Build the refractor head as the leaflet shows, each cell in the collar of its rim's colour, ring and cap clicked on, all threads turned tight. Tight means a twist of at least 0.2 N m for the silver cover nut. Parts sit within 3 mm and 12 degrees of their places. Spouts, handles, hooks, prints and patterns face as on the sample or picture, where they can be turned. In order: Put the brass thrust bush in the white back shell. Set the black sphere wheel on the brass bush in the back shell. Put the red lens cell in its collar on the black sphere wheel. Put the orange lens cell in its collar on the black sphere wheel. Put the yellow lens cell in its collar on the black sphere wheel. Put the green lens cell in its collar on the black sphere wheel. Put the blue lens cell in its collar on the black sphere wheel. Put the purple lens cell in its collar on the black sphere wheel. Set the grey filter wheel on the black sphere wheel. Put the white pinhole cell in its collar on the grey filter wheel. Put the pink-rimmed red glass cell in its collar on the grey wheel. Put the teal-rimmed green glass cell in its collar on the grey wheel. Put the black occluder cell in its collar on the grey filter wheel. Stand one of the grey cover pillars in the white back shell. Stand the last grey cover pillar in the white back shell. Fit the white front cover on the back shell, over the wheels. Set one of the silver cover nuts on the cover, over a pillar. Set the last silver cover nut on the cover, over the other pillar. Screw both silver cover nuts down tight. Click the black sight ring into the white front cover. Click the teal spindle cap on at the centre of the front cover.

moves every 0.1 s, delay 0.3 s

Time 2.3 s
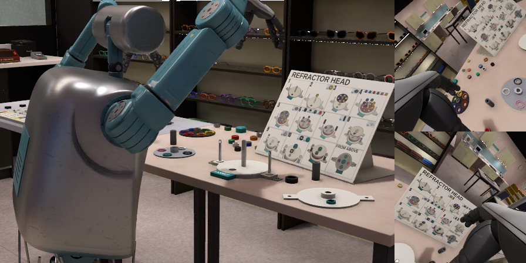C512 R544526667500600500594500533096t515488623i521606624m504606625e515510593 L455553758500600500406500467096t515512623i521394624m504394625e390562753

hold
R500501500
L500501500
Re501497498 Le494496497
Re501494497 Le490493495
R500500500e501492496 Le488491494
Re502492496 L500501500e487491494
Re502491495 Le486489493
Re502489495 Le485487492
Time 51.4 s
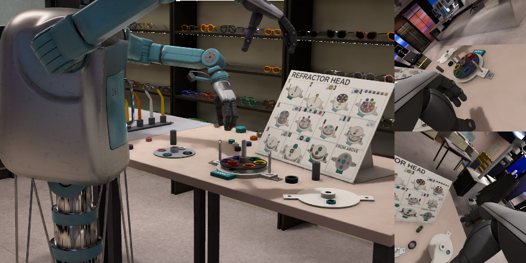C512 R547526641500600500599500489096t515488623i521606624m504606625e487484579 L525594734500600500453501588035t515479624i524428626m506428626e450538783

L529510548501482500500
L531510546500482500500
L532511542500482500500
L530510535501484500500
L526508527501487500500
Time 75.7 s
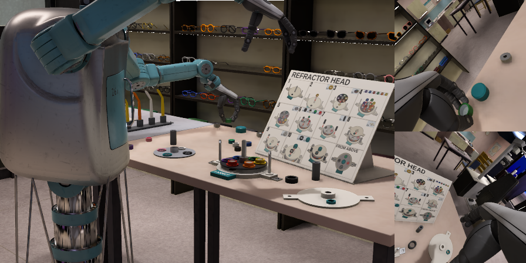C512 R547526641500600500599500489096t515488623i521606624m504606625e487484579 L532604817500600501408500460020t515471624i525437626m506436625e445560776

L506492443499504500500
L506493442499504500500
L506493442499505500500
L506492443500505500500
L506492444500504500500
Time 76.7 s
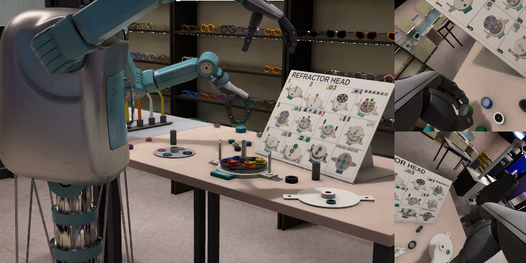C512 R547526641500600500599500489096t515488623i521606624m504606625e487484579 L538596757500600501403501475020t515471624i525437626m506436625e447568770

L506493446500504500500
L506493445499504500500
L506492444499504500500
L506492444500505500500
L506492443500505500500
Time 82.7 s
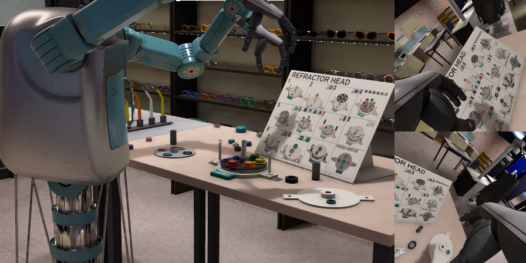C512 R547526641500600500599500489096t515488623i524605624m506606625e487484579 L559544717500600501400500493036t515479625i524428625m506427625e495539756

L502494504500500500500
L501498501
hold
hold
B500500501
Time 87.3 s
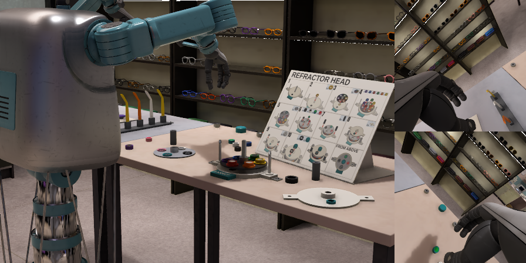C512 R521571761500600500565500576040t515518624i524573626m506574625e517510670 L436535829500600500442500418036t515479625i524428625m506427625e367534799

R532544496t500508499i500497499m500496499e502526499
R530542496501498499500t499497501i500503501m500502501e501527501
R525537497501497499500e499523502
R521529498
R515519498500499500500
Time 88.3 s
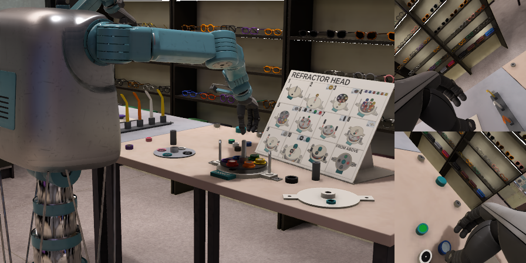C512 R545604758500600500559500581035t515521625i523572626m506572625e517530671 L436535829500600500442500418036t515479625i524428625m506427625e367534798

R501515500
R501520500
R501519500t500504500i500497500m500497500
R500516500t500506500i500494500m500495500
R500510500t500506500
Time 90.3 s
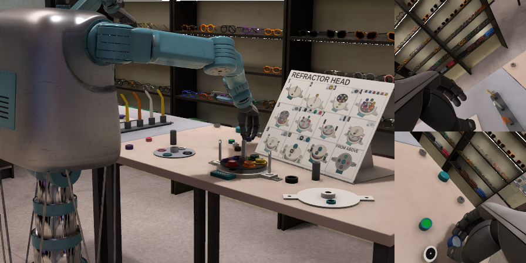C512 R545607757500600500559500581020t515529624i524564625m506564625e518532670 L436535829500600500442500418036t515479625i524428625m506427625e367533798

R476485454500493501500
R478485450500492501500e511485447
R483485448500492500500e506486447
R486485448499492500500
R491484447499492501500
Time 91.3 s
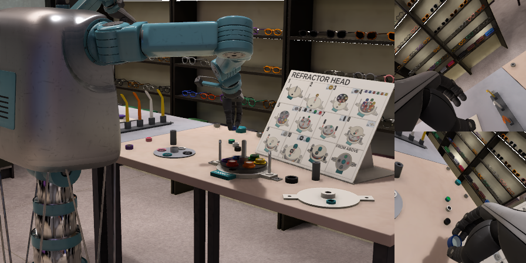C512 R529590708501600501536499593020t515529624i524564625m506564625e522519615 L436535829500600500442500419036t515479625i524428625m506427625e367533798

R507510472499496500500
R505524483499498501500
R503533492t502511497m500495498
R501534497
R500526499
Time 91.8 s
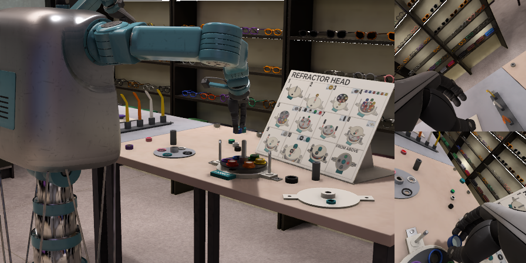C512 R532592690500600501528499596020t515529624i524564625m506564625e514523598 L436535829500600500442500418036t515479625i524428625m506427625e367533798

R500517500
R500508500
hold
hold
hold
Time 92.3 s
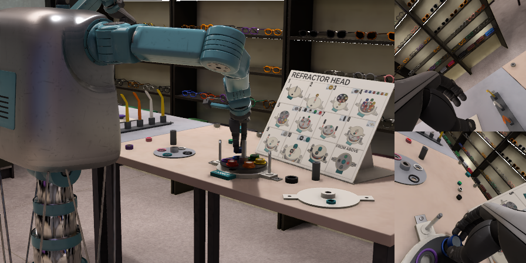C512 R532604689500600500528500596020t516529624i524564625m506564625e516525601 L436535829500600500442500418036t515479625i524428625m506427625e367533798

hold
hold
R501499501
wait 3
R500504499500499499500
R500507498
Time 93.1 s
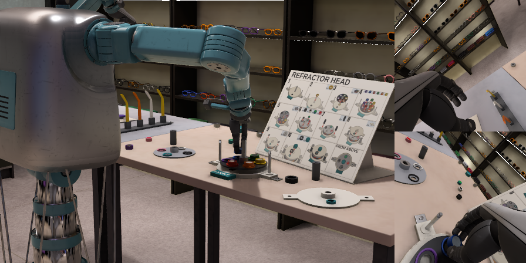C512 R533604689500600500528500596020t516529624i524564625m506564625e516525601 L436535829500600500442500418036t515479625i524428625m506427625e367533798

R500508498
R500506499t501508498i499495499m500497499
R500503500t500503500i500498500m500499500
Rt500499500i500501500m500501500
Rt500499500i500501500m500501500
Rt500498500i500502500m500502500
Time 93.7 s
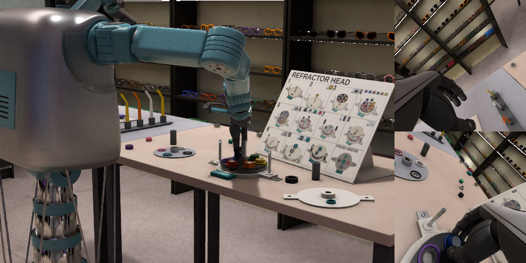C512 R533607688501600500527500596020t516529624i524564625m506564625e516526601 L436535829500600500442500418036t515479625i524428625m506427625e367533798

Rt500498500i500503500m500503500
Rt500495500i500506500m500506500
Rt500495500i500506500
Ri499504500m500504500
hold
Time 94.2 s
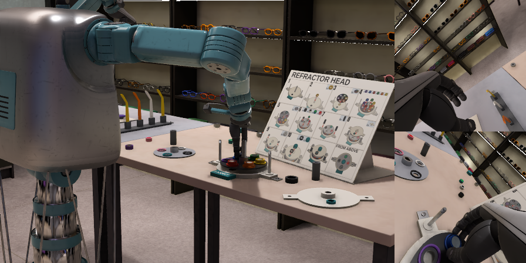C512 R533607688501600500527500596026t515526625i525567626m506567625e516526601 L436535829500600500442500418036t515479625i524428625m506427625e367533798

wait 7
R499501500
hold
R500500500
hold
R500498500
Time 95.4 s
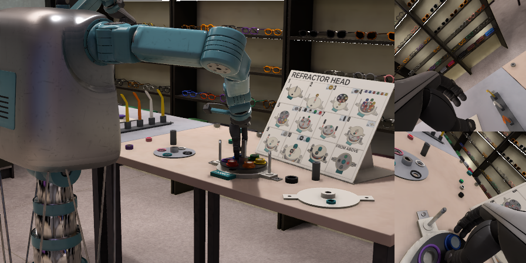C512 R533607688501600500527500596035t515522625i524572626m506572625e516526601 L436535829500600500442500418036t515479625i524428625m506427625e367533798

R500490500
R500479500
R500467500
R499460500
R493463504500498500500
R485473509500495500500
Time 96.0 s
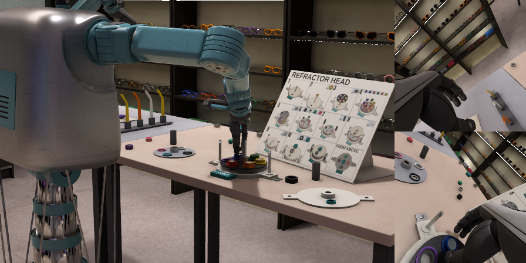C512 R533601688501600500527500596035t515522625i524572626m506572625e515524598 L436535829500600500442500418036t515479625i524428625m506427625e367533798

R475489517500491500500
R466501523500488500500
R459508527500486500500e515494528
R455509529500485501500
R454509529500485501500
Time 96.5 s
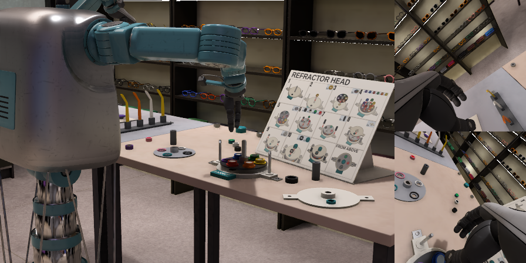C512 R525588693501600500518499598035t515522625i524572626m506572625e516522601 L436535829500600500442500418036t515479625i524428625m506427625e367533798

R454509529500485500500
R454510529500485500500
R454510530500484500500
R454510530500484500500e506502553
R455509529500485501500
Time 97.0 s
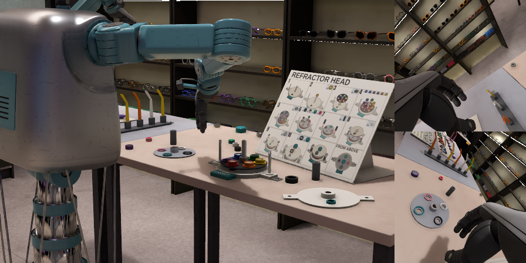C512 R501592709501600500490500600035t515522625i524572626m506572625e524521622 L436535829500600500442500418036t515479625i524428625m506427625e367534799

R455509529501485501500
R454509529501485500500
R454509529500484500500
R455509529500484500500e485503554
R455510529501485501500e481503552
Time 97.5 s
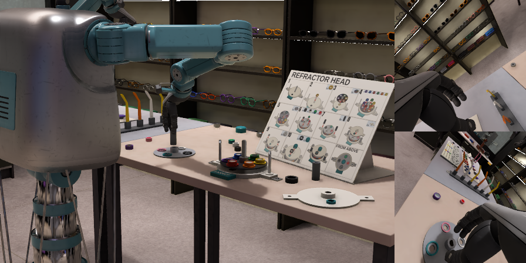C512 R476598725500600500463500593035t515522625i524572626m506572625e525524650 L436535829500600500442500418036t515479625i524428625m506427625e367534799

R457509528501486501500
R463508524500487500500
R470506520500489500500
R479504514501493500500
R487502508501496500500
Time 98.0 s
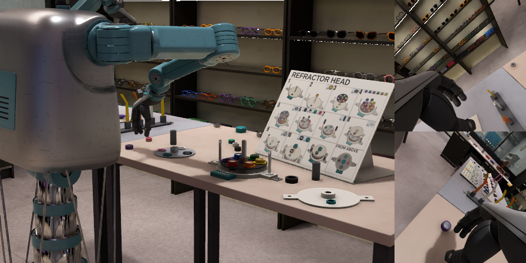C512 R455602739500600500440500580035t515522625i524572626m506572625e517526673 L436535829499600500442500418036t515479625i524428625m506427625e367534799

R494501503
R498500501
hold
hold
R502508500500500501500
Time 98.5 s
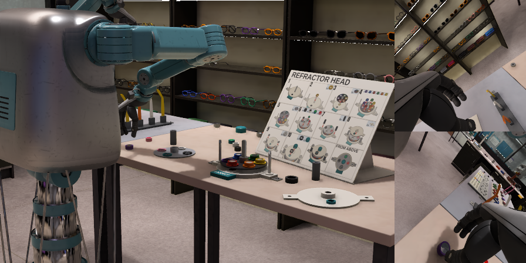C512 R444604746501600500431500572035t515522625i524572626m506572625e510527684 L436535829500600500442500418036t515479625i524428625m506427625e367534799

R502516499
R502520499
R501520500t500505500i500496500m500497500
R501517500t500507500i500494500m500495500
R500511500t500507500i500494500m500495500
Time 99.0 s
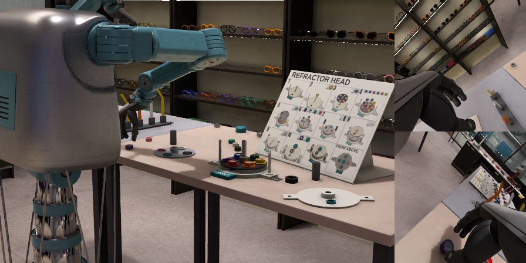C512 R445610746500600500431500572035t515522625i524572626m506572625e510531684 L436535829500600500442500418036t515479625i524428625m506427625e367534799

R500505500t500506500i500494500m500495500
Rt500505500i500494500m500495500
Rt500500499i500499500m500495500
Rt500503499i500497499m500499499
Rt501508498i499496499m500498499
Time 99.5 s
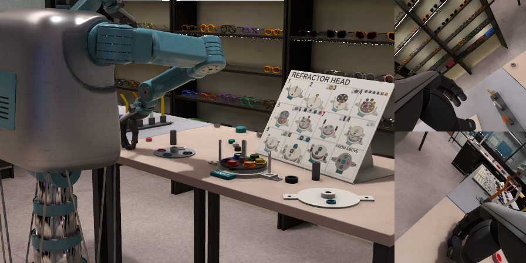C512 R445615746500600500431500572022t515529625i524565626m506566626e509535684 L436535829500600500442500418036t515479625i524428625m506427625e367534799

Rt501513497i499494498m500497498
Rt501510498i499495499m500497499
hold
R500498500
R500489500
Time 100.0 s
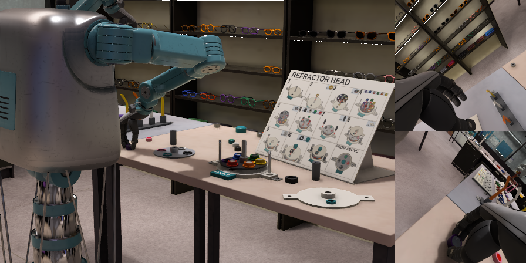C512 R445615746500600500431500572020t515529625i524564626m506565625e509535684 L436535829500600500442500418036t515479625i524428625m506427625e367534799

R501479499e503482499
R507475494
R516477487
R528482478
R537487470
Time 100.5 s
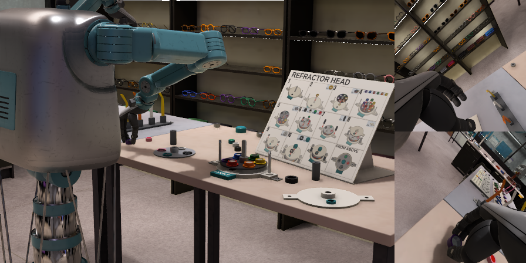C512 R446607745500600501431500572020t515529625i524564626m506565625e511529682 L436535829500600500442500418036t515479625i524428625m506427625e367534799

R542490465t501510497i499494498
R543490464t501511497m500496498e520486450
R543490464t501512497i499493498e516487448
R544489465m500495498
R544489465
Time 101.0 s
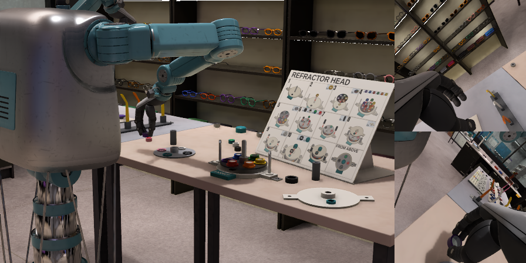C512 R465600729500600501431499573020t515530624i524564626m506565625e522521661 L436535829500600500442500418036t515479625i524428625m506427625e367534799

R544490464t502511497
R544490464
R544490464e495500449
R544490465
R545490465
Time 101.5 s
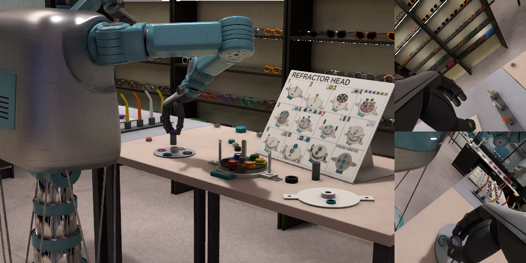C512 R488594710500600501431499573020t515530624i524564626m507565625e525521629 L436535829500600500442500418036t515479625i524428625m506427625e367534799

R545490464499499499500
R544490465
R542492467
R538497471
R527510479
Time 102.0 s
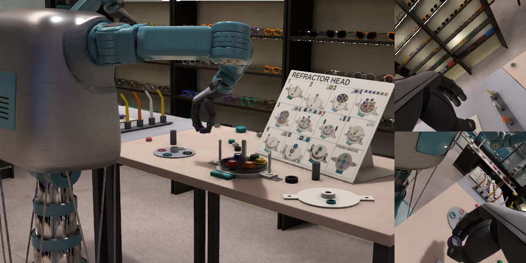C512 R512588691500600501430499572020t515530624i524564626m507565625e519522607 L436535829500600500442500418036t515479625i524428625m506427625e367534799

R517524487e501502502
R508533494
R503535498
R500528499
R500517500
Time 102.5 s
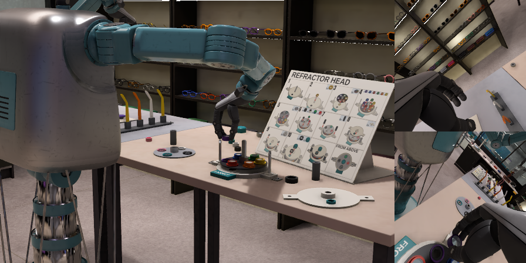C512 R524596680500600500430500572020t515530624i524564626m507565625e518524604 L436535829500600500442500418036t515479625i524428625m506427625e367534799

R500508500
hold
hold
hold
R500505500
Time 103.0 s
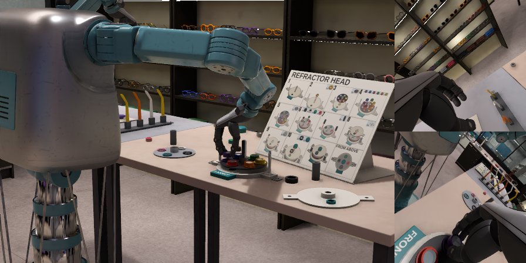C512 R524605680500600500430500572020t515530624i524564626m507565625e519526606 L436535829500600500442500418036t515479625i524428625m506427625e367534799

R501509500t501509498i499495499m500497499
R501507500t500503500i500498500m500499500
Rt500499500i500501500m500501500
Rt500499500i500501500m500501500
Rt500498500i500502500m500502500
Rt500498500i500503500m500503500
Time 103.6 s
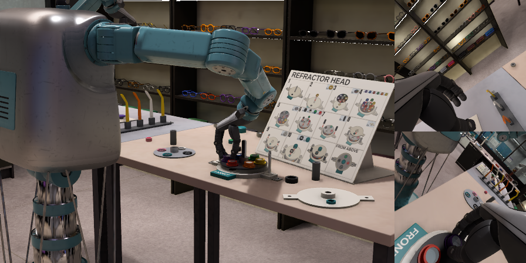C512 R525607680500600500430500572021t515529625i524565626m507565625e519527607 L436535829500600500442500418036t515479625i524428625m506427625e367534799

Rt500494500i500506500m500506500
hold
Ri500504499
hold
hold
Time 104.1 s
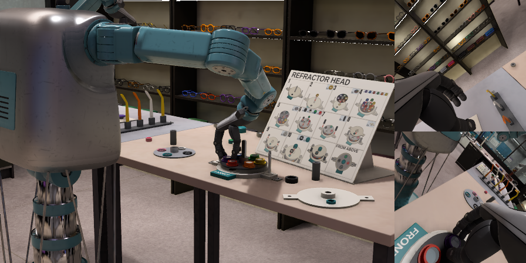C512 R525607680500600500430500572031t515524625i524570626m507570625e519527607 L436535829500600500442500418036t515479625i524428625m506427625e367534799

hold
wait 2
R500489500
R500477500
R500466500
R499460501
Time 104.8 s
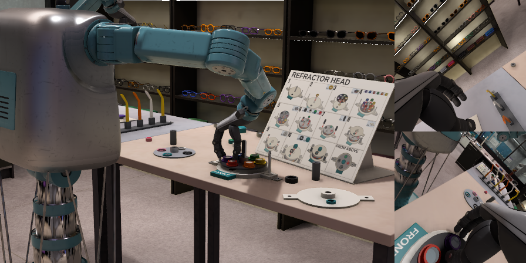C512 R524607680500600500430500572036t515522625i524573625m507572625e519527606 L436535829500600500442500418036t515479625i524428625m506427625e367534799

R495464507500496501500
R489475514500492501500e505490510
R482488522499487500500
R477498528499483500500
R474505531500482500500
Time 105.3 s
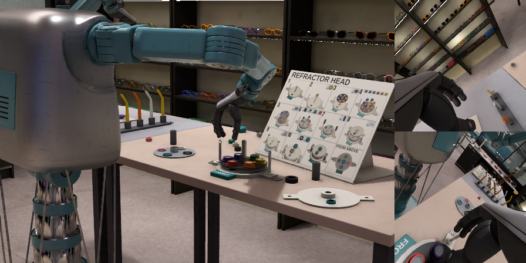C512 R524590681500600500429500570036t515522625i524573625m507572625e518524603 L436535829500600500442500418036t515479625i524428625m506427625e367534799

R474506532501481500500
R473506533500481501500e509498545
R473507533500481501500e507499549
R473509533500481500500e503502549
R474512532500481500500e499507550
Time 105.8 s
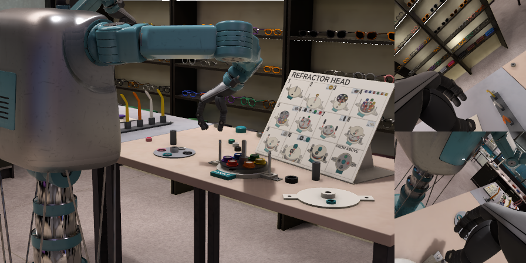C512 R512589696500600500411500546036t515522625i524573625m507572625e524521621 L436535829500600500442500418036t515479625i524428625m506427625e367534799

R474514532501481500500e496509550
R473516532501481500500e492511552
R474516533500481500500e488512551
R475514531500481500500e484512549
R477513526501484500500e483511543
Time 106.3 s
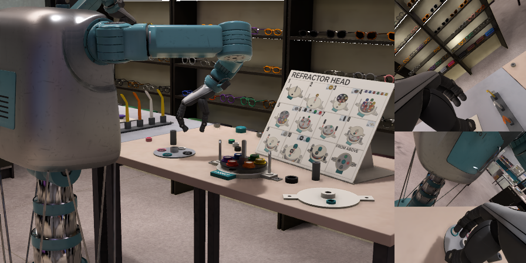C512 R496595715500600499400500509036t515522625i524573625m507572625e524525653 L435535829500600500442500418036t515479625i524428625m506427625e367534799

R482510522501487500500
R487508515500491500500
R492504510500495500500
R497502505
R499501501501499500500
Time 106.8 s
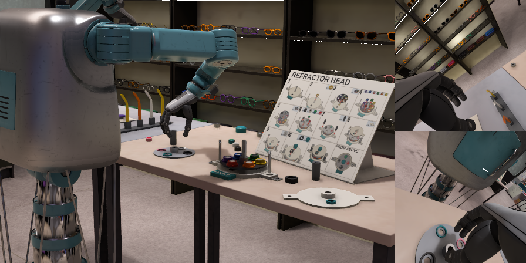C512 R484602729499600499402499479036t515522625i524573625m507572625e516530674 L436535829500600500442500418036t515479625i524428625m506427625e367534799

hold
hold
R501507500
R502516500500500499500
R502521500
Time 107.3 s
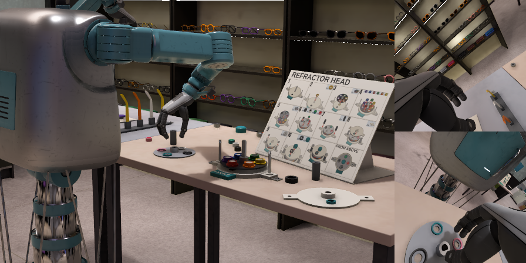C512 R483603731500600500403500476036t515522625i524573625m507572625e515531676 L436535829500600500442500418036t515479625i524428625m506427625e367534799

R501521500t500505499i500498500m500497500
R500517500t500508499i500496500m500495500
R499511500t500507500i500496500m500495500
R500505500t500504500i500496500m500495500
Rt500503500i500496500m500495500
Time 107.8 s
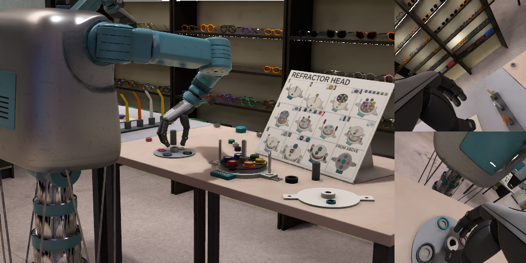C512 R484611731500600500403500476033t515524624i524572625m507571625e513537677 L436535829500600500442500418036t515479625i524428625m506427625e367534799

R500500500t500498500i500496500m500495500
Ri500496500m500500499
Ri500496500m500500499
Ri500496500
Rt500504499i499499500m500498500
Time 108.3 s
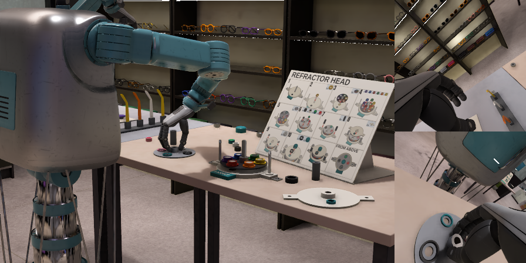C512 R484613731500600500403500476023t515527625i524565625m507565626e513538677 L436535829500600500442500418036t515479625i524428625m506427625e367534799

Rt501511498i499497499m499495499
R500498500t501510498
R500489500t501510498i499496499e502490500
R501479500500502500500t501510497i499494498m500495498
R504476499500507500500t501512497i499493498m500494498
R508479497500512500500t501513496m500493497
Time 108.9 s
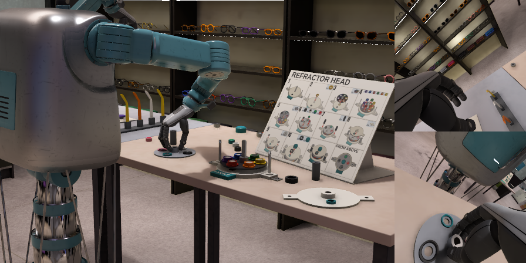C512 R484612731500600500403500476020t515529624i524564625m506564625e513536677 L436535829500600500442500418036t515479625i524428625m506427625e367534799

R512485495500516500500t501515496i499492498
R514490494500518501500t501517495i499492497m500492497
R514492494500519501500i498491497e511492477
R514492494500520500500t501519494i498490496m500490496e510490478
R514492493500520500500i498490497e510491475
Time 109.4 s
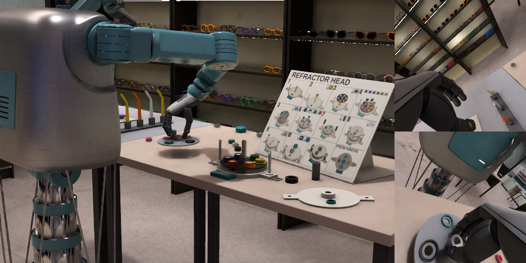C512 R488603729500600500400500498019t515530624i524563625m506564625e519530668 L436535829500600500442500418036t515479625i524428625m506427625e367534798

R514492493500520500500e509493474
R514492493500520500500e507492476
R513492493500520500500e506492475
R513492492500520500500e505491476
R513493492500519500500e504491476
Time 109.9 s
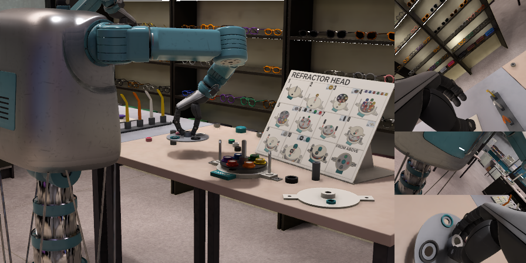C512 R495599726500600500405500531018t515529624i524562625m506563625e523527657 L436535829500600500442500418036t515479625i524428625m506427625e367534799

R513492492500519500500e503491476
R512492492500520501500e502490477
R513492492500520500500e501489478
R513492491500519500500e500489478
R512492491500519500500e499489479
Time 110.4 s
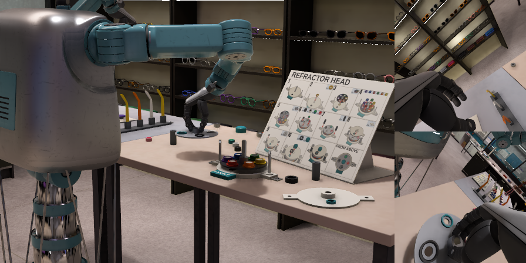C512 R503595722500600500425500566018t514529624i524562625m506563625e526521642 L436535829500600500442500418036t515479625i524428625m506427625e367534799

R512492491500520500500e498487481
R511492490500520500500e498493479
R511493490499520500500e498497479
R512494490499520500500e497499479
R512494490500520500500e497502479
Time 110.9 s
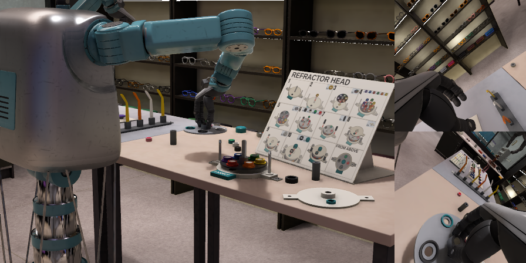C512 R509591717500600500454500589018t514529624i524562625m506563625e525515630 L435535829500600500442500418036t515479625i524428625m506427625e367534799

R511495489500520500500e496504479
R511498490500520500500
R511497490500520500500
R510498488500520500500
R511496489500520500500
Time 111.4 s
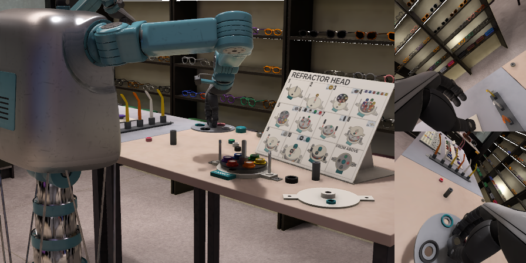C512 R516588711500600500489500599018t514529624i524562625m506563625e523516620 L436535829500600500442500419036t515479625i524428625m506427625e367533798

R510497489500520500500
R509497489500520500500
R509497488500520500500
R510497488500520500500
R510497488500520500500
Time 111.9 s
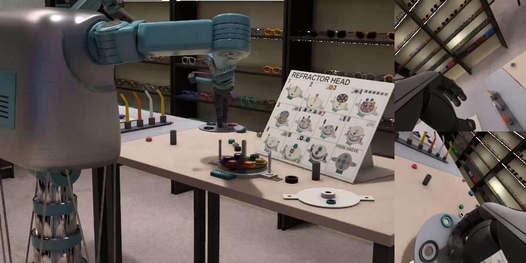C512 R521587705500600500526500597018t514529624i524562625m506563625e521518612 L436535829500600500442500418036t515479625i524428625m506427625e367533798

R508498488500520500500
R508498487500520500500
R508497487500520500500
R508498487500520500500
R508499487500520500500e500498500
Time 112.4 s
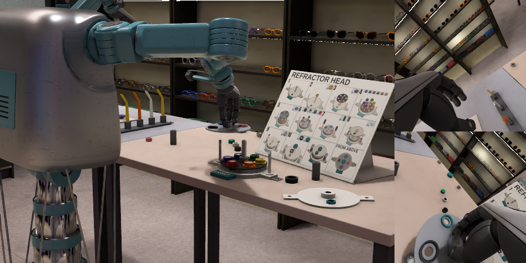C512 R526586698500600501559500581018t514529624i524562625m506563625e519520607 L436535829500600500442500418036t515479625i524428625m506427625e367533798

R508499487499520500500
R507499487499519500500
R507499487500519500500
R507500486500520500500
R507500486500520500500
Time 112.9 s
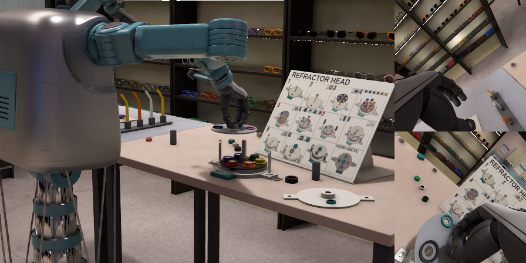C512 R530585691500600500584500554018t514529624i524562625m506563625e519520606 L436535829500600500442500418036t515479625i524428625m506427625e367534799

R506500487500520500500
R506500486499520500500
R506500486499519500500
R505501487500519500500e502497505
R504504488500517500500
